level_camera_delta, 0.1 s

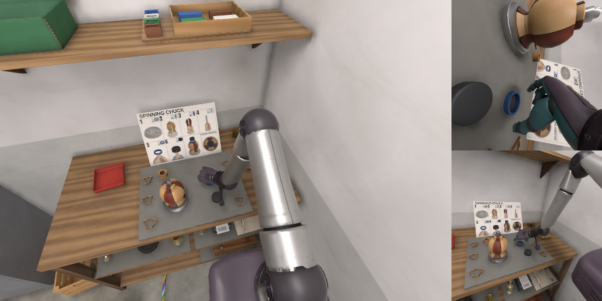R -85 855 562, 7 78 63, -99 0 11, 55, tips 15 -1 125, 15 94 126, 6 44 74, -10 40 66, -22 39 60. Camera 912, 0 75 66, 100 0 0

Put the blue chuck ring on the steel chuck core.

R499520501500500500495t500504500i500497500m500500500r500500500l500500500
